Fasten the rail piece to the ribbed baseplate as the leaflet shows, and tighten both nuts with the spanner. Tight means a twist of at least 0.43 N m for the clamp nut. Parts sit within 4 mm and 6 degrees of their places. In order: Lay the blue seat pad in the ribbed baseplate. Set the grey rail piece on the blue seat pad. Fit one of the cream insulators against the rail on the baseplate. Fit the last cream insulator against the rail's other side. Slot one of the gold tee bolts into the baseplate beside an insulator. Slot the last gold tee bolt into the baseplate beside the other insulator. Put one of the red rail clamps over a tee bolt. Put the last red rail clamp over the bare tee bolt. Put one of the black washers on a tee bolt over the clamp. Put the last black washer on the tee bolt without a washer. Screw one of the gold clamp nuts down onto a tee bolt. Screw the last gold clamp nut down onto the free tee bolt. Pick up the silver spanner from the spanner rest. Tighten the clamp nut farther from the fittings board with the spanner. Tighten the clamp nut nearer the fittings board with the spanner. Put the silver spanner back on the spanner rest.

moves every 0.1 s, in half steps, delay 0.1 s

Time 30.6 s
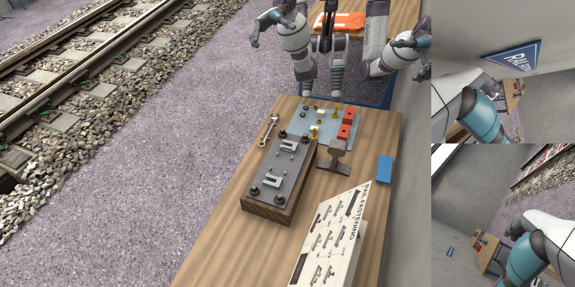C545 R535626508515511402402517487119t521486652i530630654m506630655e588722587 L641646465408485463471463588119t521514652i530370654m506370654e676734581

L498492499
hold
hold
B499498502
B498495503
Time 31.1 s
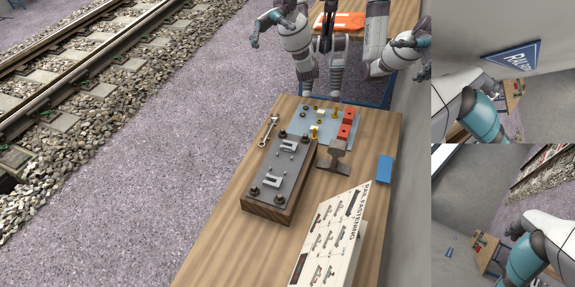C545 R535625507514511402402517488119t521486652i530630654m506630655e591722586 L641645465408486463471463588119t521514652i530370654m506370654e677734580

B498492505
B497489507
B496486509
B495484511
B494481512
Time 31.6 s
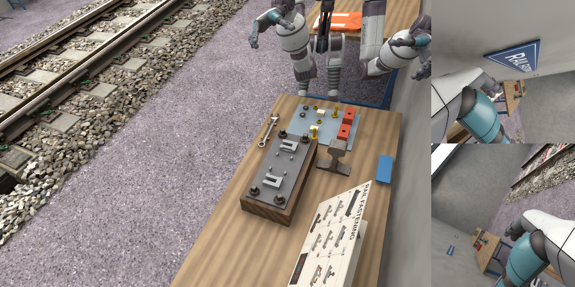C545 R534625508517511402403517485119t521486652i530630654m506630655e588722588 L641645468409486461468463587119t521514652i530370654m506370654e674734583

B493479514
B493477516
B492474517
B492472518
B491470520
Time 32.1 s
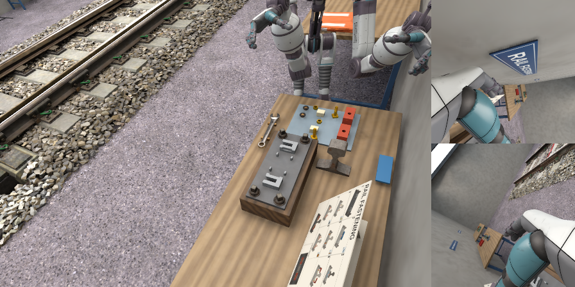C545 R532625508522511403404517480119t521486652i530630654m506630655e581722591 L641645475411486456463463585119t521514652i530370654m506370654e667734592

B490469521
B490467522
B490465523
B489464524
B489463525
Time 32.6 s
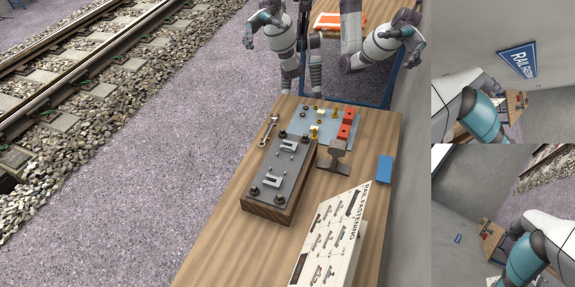C545 R528625509530511405406517472119t521486652i530630654m506630655e571722596 L640645485415486449456463582119t521514652i530370654m506370654e657734603

B489462525
B489461526
B488460526
B488460526
B488460526
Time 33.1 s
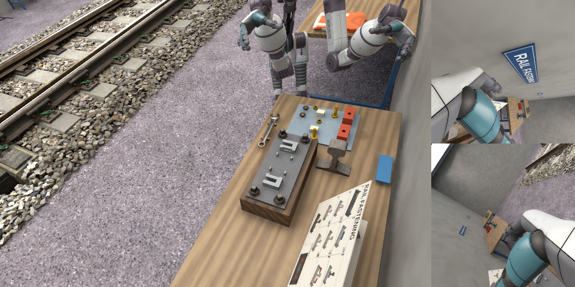C545 R524625510539511409409517463119t521486652i530630654m506630655e559722600 L638645496421486441449463577119t521514652i530370654m506370654e643734616

B488460527
B488460527
B488460526
B489461525
B489462525
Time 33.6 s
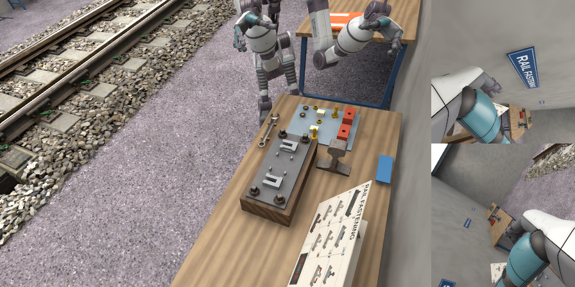C545 R520625510548511413413517454119t521486652i530630654m506630655e545722604 L634645508427486433441463572119t521514652i530370654m506370654e627734628

B489463525
B489464524
B490465523
B490467522
B491469521
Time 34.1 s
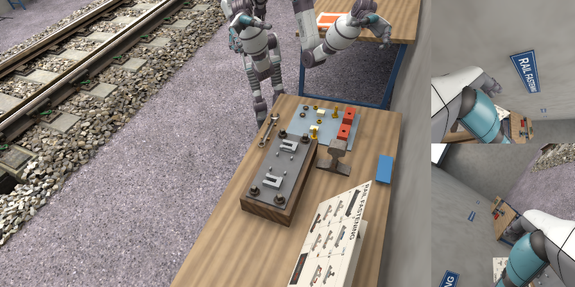C545 R516625510556511418418517446119t521486652i530630654m506630655e532722605 L630645518434486427435463566119t521514652i530370654m506370654e612734637

B491471519
B492473518
B492475517
B493477515
B494479513
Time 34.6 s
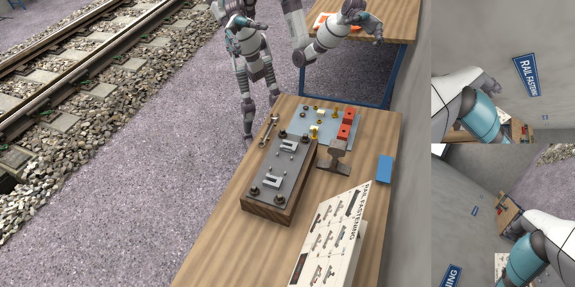C545 R513625510562511422422517440119t521486652i530630654m506630655e522722606 L626645526439486422430463561119t521514652i530370654m506370654e600734643

B494482512
B495485511
B496487509
B497490506
B498493504
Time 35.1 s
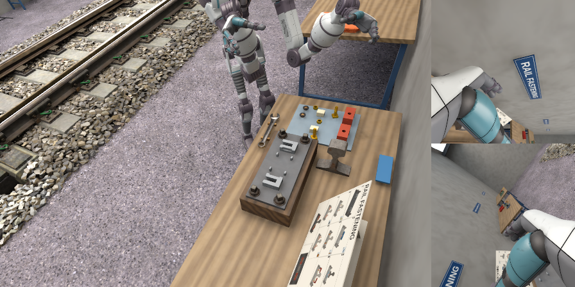C545 R511625509565511425424517437119t521486652i530630654m506630655e516722606 L624645530442486420428463559119t521514652i530370654m506370654e592734646

B499495503
hold
B500498501
B502496501
B504492501
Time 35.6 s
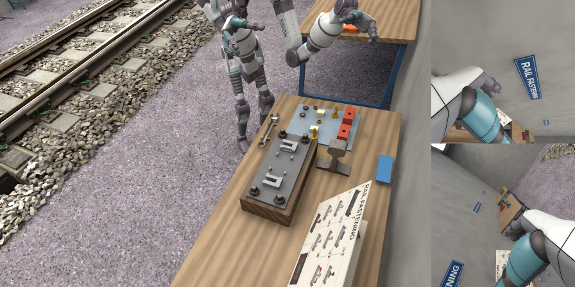C545 R511625509565511425425517437119t521486652i530630654m506630655e514722605 L623645531443486419428463558119t521514652i530370654m506370654e590734647

B506489501
B508486502
B509483503
B511480504
B512477504
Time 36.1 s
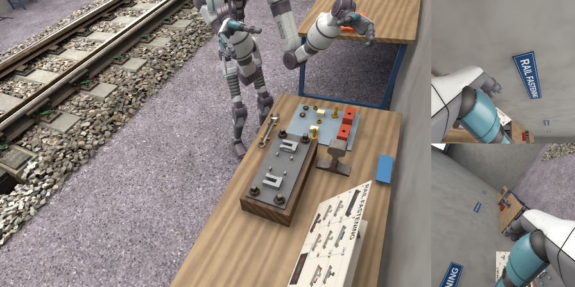C545 R506625503566511426425517436119t521486652i530630654m506630655e510722600 L619645525443486419427463557119t521514652i530370654m506370654e585734642

B513474505
B515472505
B516470505
B517468505
B518467506
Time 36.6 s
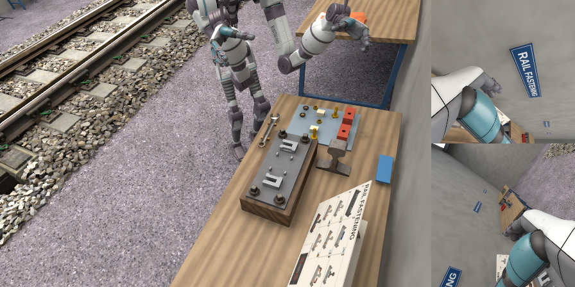C545 R498625490567511427426517435119t521486652i530630654m506630655e501722588 L610645515445486418426463556119t521514652i530370654m506370654e575734631

B519465507
B520464507
B520462507
B520461506
B521461507
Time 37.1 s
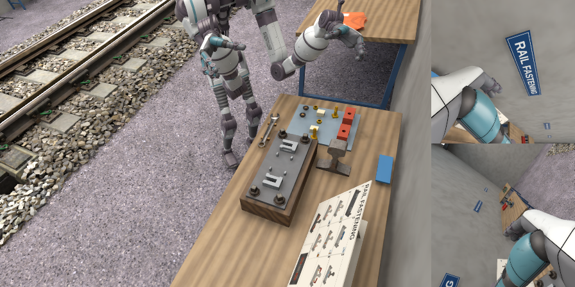C545 R489625473569511429428517433119t521486652i530630654m506630655e489722572 L600645501447486416425463554119t521514652i530370654m506370654e562734617

B521461507
B521461507
B521461507
B521462507
B520462506
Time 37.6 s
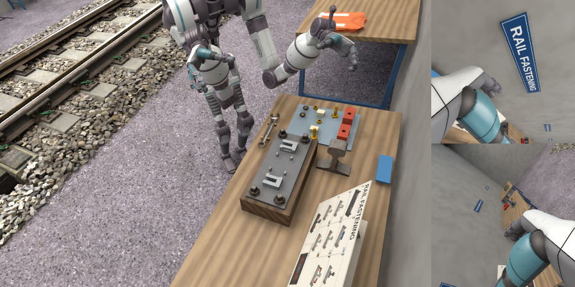C545 R478625455571511431430517431119t521486652i530630654m506630655e476722553 L589645485449486415423463552119t521514652i530370654m506370654e548734600

B520463506
B519465506
B518467506
B517468506
B516470506
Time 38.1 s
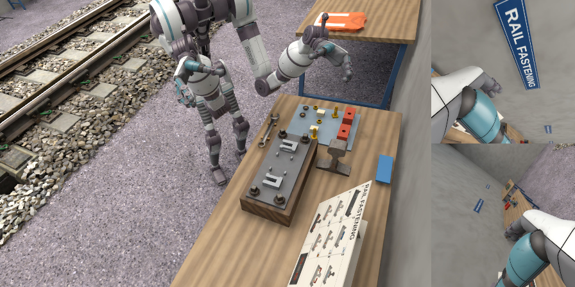C545 R469625437573511432431517429119t521486652i530630654m506630655e464722536 L579645470451486414422463550119t521514652i530370654m506370654e535734584

B515472505
B514474504
B512477504
B511480504
B509483503
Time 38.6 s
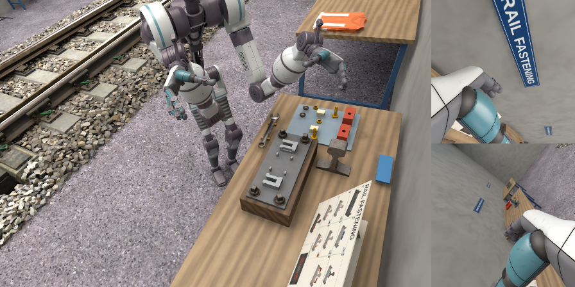C545 R462625425574511434433518428119t521486652i530630654m506630655e456722522 L572645460453486413421463549119t521514652i530370654m506370654e526734572

B508486502
B506489502
B504492502
B502495501
hold
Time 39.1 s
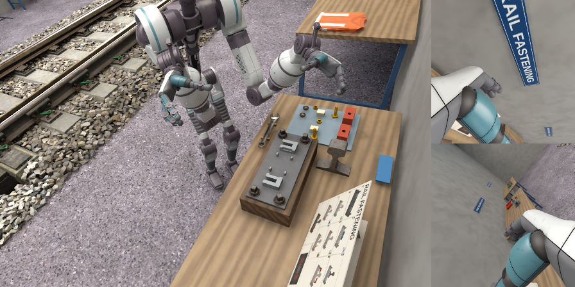C545 R460625419574511434433517428119t521486652i530630654m506630655e452722516 L569645455453486413421463548119t521514652i530370654m506370654e522734566

hold
hold
hold
hold
hold
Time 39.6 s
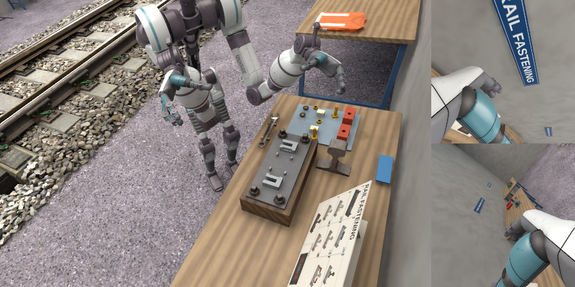C545 R460625419574511434433517428119t521486652i530630654m506630655e452722515 L569645455453486413421463548119t521514652i530370654m506370654e521734566

Li499500500m500502500
Li497500500m500524498
Li494500500m500554482
Li493500499m502567454
Lm503549448
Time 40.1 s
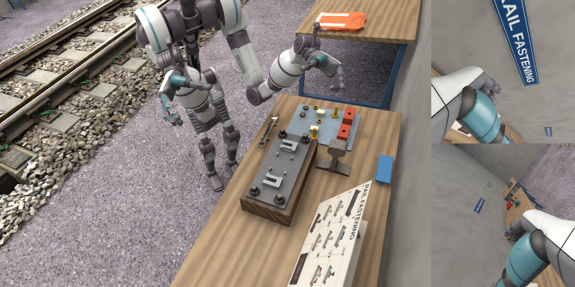C545 R460625419574511434433517428119t521486652i530630654m506630655e452722515 L569645455453486413421463548103t521514652i526371653m505410645e521734566

Lm502522462
hold
Lm500502492
Li499501500m500500494
R484514492497506501500e459520497 L505498491511506493500t500497501i499504500
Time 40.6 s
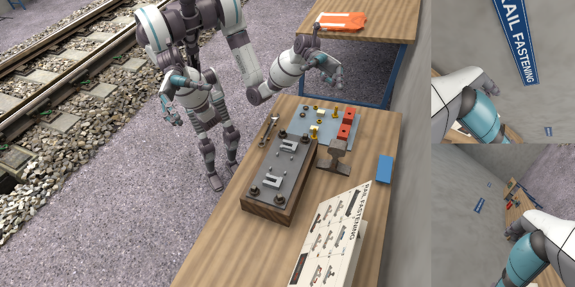C545 R460625419574511434433517428119t521486652i530630654m506630655e452722515 L569645455453486413421463548083t521514652i522375654m508446596e521734566

R458536479496516501500e393548491 L512496479529514482500t500493501i500507500
R437556468494524504500e341564495 L523498470545518473500t500490501i500507499
R426566464491526508500e318560506 L537504466554516466500t500489501i500507499
R418572468488526511500e333554532 L558522467560514461500t500490500i500507499
R415582471486524516500e369550563 L579546468563510458500t500489500i500508500
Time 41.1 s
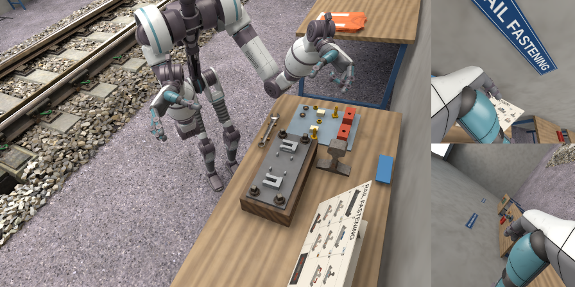C545 R445638412560510421420510440119t521486652i530630654m506630655e422733515 L574647448444526421419464545066t522502653i521387655m508445593e546721562

R414592473485520525500e386546581 L594570471558506461500t500489500i500505500
R412600474485514531500e383538589 L601590471548504464500t500490500i500505500
R408606473490510537500e374526586 L598608472538502469500t500496500i500504500
R408608471495506540500e384512579 L593616475529502472500t500497500
R407610470502504543500e392500569 L591622482523502476500t500498500i500504500
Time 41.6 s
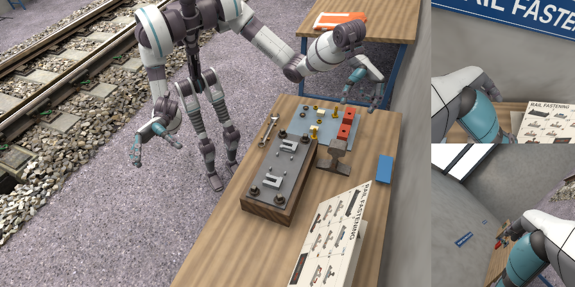C545 R420664404545515412414480453119t521486652i530630654m506630655e387744535 L600672442457573447410473535048t522489653i522396655m508445593e571702563

R404608472507502542500e384488556 L590630490518502479500t500491500i501509500m500500497
R400598472510502539500e379476539 L585632499513504479500t500499500i499500500m501500500
R395590473515504537500e383468528 L580634506512504479500i500497500m500500501
R393578474517504536500e390460518 L576626511507506479500
R393570474516504533500e399456512 L572622518505508480500i500498500
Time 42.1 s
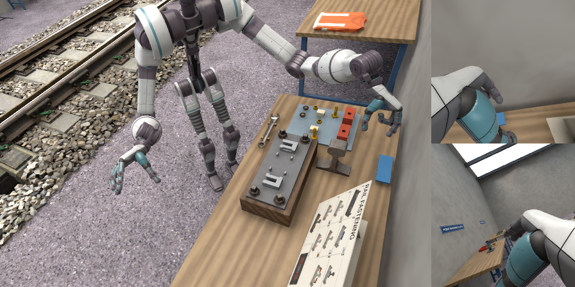C545 R392692396534538414426454451119t521486652i530630654m506630655e355740548 L624707442470588462408485536044t522486653i521398655m508445593e576701570

R396562477518506529500e406456508 L566616523505508480500
R401552481516506527500e418454504 L561608525504508482500
R407542483516506522500e430456501 L556596528504508482500
R413534487514508520500e439458500 L547586529501508484500
R441522493512506515500e458470498 L531562521499506489500
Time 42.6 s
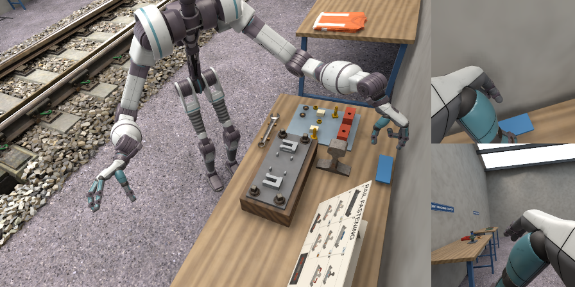C545 R364708391518557420437444446119t521486652i530630654m506630655e331728551 L642735449482593469410497544046t522487653i521397655m508445593e577705579

R473508497 L514528509
L502506501
hold
hold
hold
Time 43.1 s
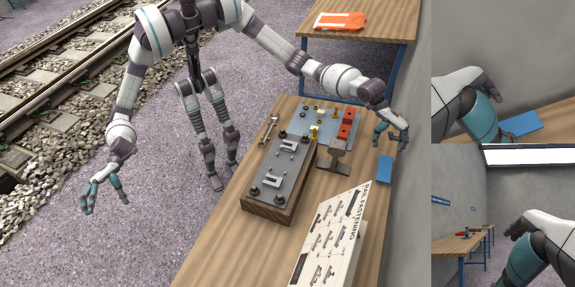C545 R358710391514560422439443445119t521486652i530630654m506630655e325724551 L645741451484594469411500545046t522487653i521397655m508445593e577706582

L498512499501500498500t500498500i500502500
L497526497504500495500
L499548491504498493500t500491500i501509500m500500497
L503562486503498491500t499498500i500502500m501500500
L505574487504498489500t500494499i501506499m500500499
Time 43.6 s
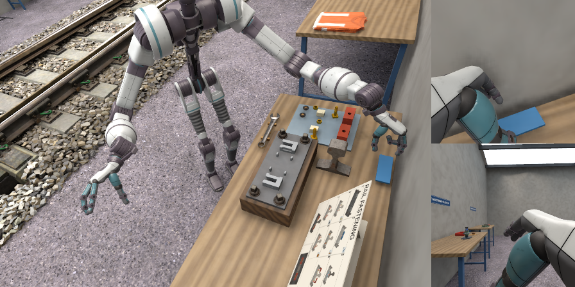C545 R359710391514560422438443445119t521486652i530630654m506630655e326724550 L645749450488595471411503545038t522482653i522402655m508445592e576707581

L507568485504498489500t500503500i500497500m500500501
R500500500 L506550487503498491500m500500501
L507532492502498494500i499496500
L505516498501498496500
hold
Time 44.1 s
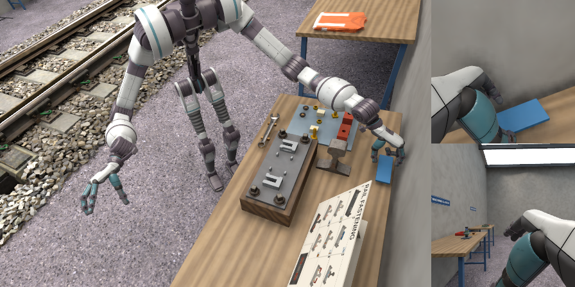C545 R359710391514560422438443445119t521486652i530630654m506630655e326724550 L647763447495596474410508544041t522484653i522400655m509445593e571709575

hold
hold
L501504498
L499510496500502500500
L498518493
L496524492498502499500
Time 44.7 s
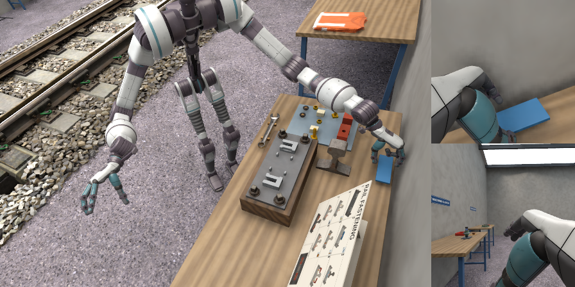C545 R359710391514560422438443445119t521486652i530630654m506630655e326724551 L647764447496596474411508544041t522484653i521400654m509445593e571709575

L496526492
L498524493
L500516494
L501510498
L501504498
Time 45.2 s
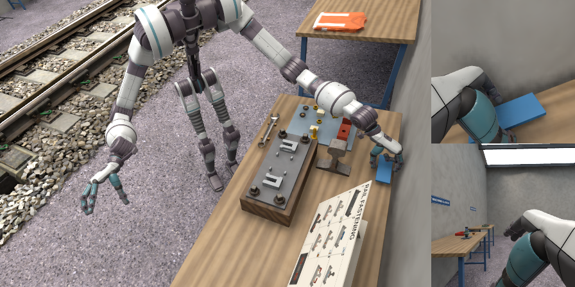C545 R359710391514560422438443445119t521486652i530630654m506630655e326724551 L646770445496596473411509545041t522484653i521400654m509445593e569710572

hold
hold
Lt499497500i500502501
Lt499494500i500505501
Lt500494500i500505500
Lt500495500i500505500
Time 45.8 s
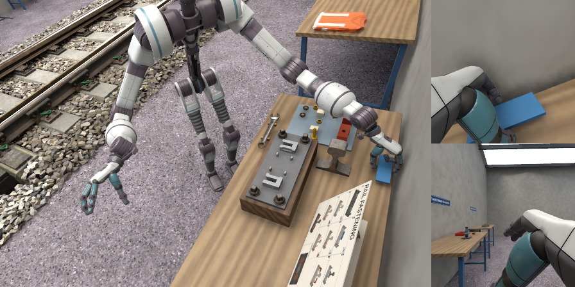C545 R359710391514560422438443445119t521486652i530630654m506630655e326724550 L646771445496596473411509545038t521482653i521401655m509445593e569710572

Lt501496500i501506500
Lt500498499i500504499
Lt501492499i501510499m500500497
Lt501485497i502515497m500501496
Lt501483497i502515497
L500496500t501482497i502517497m500500496
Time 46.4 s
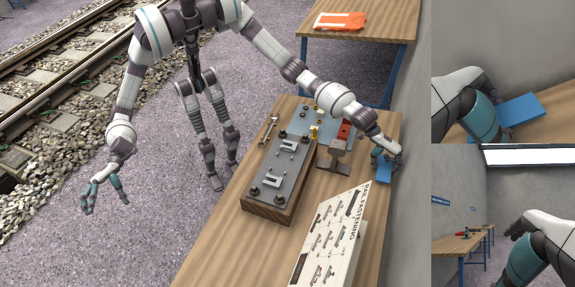C545 R359710391514560422438443445119t521486652i530630654m506630655e326724551 L646771445496596473411509545032t521479653i522407655m509446591e569710572

L500490500m500500496
L500482500m500500496
L499474502m500500496
L500470500
L500470500m500500496
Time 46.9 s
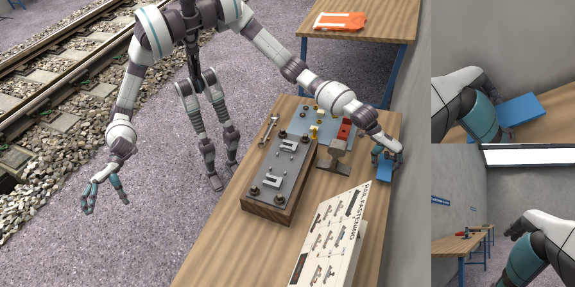C545 R359710391514560422438443445119t521486652i530630654m506630655e326724551 L646767445496596473411509545031t521478653i522407654m509446585e569709572

L500476500
L502484501m500500497
L502492501
Lm500499498
hold
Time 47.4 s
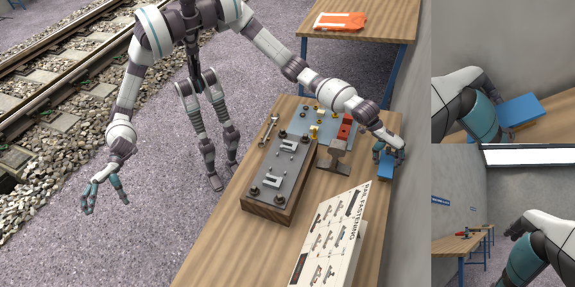C545 R359710391514560422438443445119t521486652i530630654m506630655e326724551 L647762445496596473411509545031t521478653i522407654m509446580e570709573

hold
L489488501e506500508
L477474500
L460454501
L442436502501500498500
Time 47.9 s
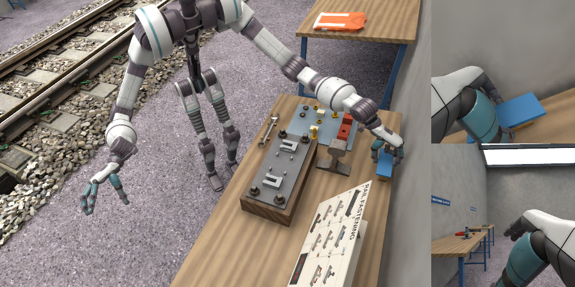C545 R359710391514560422439443445119t521486652i530630654m506630655e326724550 L643758445496596473411509545032t521478653i522407654m509445579e571709575

L427416503
L415406501499500497500
L408404503e497510516
L402406503501502498500e498506506
L400412502e492506497
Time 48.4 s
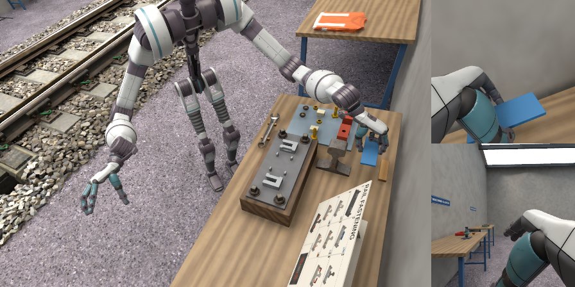C545 R358710391514560422438443445119t521486652i530630654m506630655e326724551 L622734445499596472411512544032t521478653i522407654m509445579e570714581

L394420502503500499500e487508489
L389428502e481508483
L381442502e475512479
L377464500501502503500e467518478
L373486501e460524480
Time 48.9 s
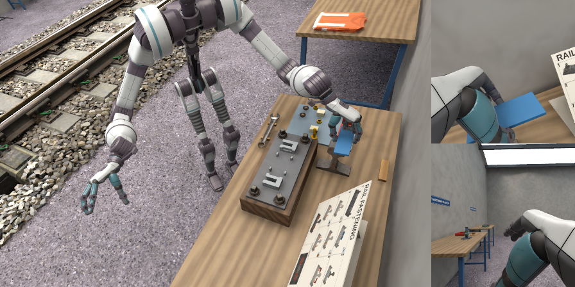C545 R359710391514560422438443445119t521486652i530630654m506630655e326724550 L592716446501596472411513544032t521478653i522407654m509445579e565716579

L373508501501502503500e453530484
L372528503502502505500e446534490
L374546504e442536495
L377550500501500504500e442536497
L381560502502500505500e441536501
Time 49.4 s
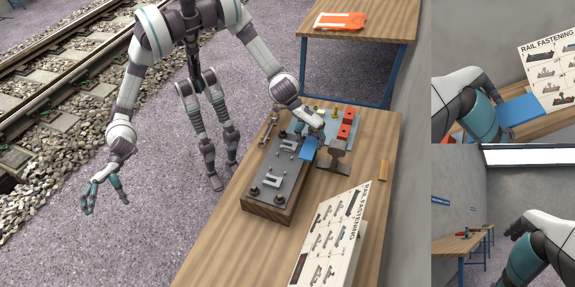C545 R359710391514560422438443445119t521486652i530630654m506630655e326724550 L558721447498596472411511545032t521478653i522407654m509445579e552725576

L389560502502502505500
L411552501501502504500
L432548502
L458532500
L478520501
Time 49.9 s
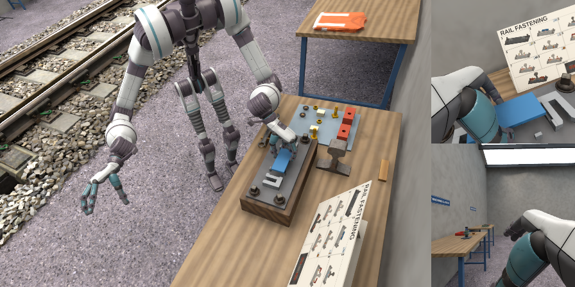C545 R358710391514560422438443445119t521486652i530630654m506630655e326724550 L533736447494596473411508546032t521478653i522407654m509445579e538733577

L494510500
L497504501
hold
hold
L500502500
L501504498501500503500
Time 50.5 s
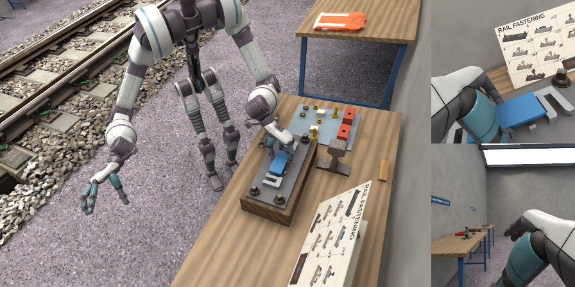C545 R359710391514560422438443445119t521486652i530630654m506630655e326724550 L532738447494596473411508546032t521478653i522407654m509445579e536734578

L501510498
L501514498
L500518500e504502508
L500516500e506500508
L502514501
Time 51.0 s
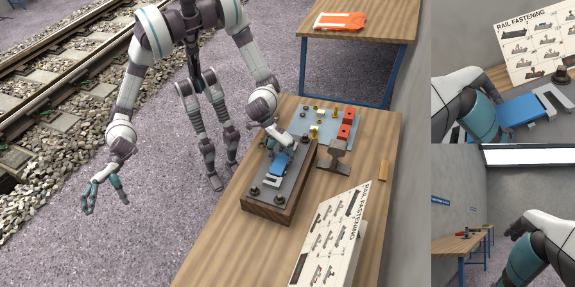C545 R359710391514560422438443445119t521486652i530630654m506630655e326724550 L532741447493596474411506546032t521478653i522407654m509445579e535735579

L502508501
hold
L500502500
hold
hold
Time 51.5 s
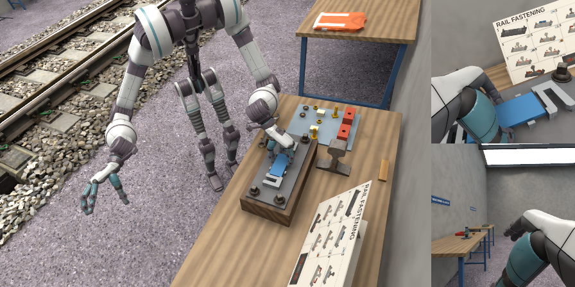C545 R359710391514560422438443445119t521486652i530630654m506630655e326724551 L532743447493596474411506546032t521478653i522407654m509445579e536735579

Lt501491499i501508499
L500502500t499500500i500501500
Lt500501500i500499500
hold
Lt500502500
Li500500499
Lt500506500i500496500m500500501
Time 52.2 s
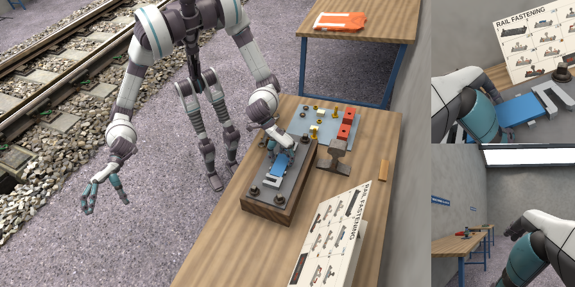C545 R359710391514560422438443445119t521486652i530630654m506630655e326724551 L532743447493596474411506546034t521479653i521404655m509445579e536735579

Lt500509500i500493500m500501507
Lt500509500m500502509
Lt499508500i500498500m500501509
Lm500500507
Lm500499505
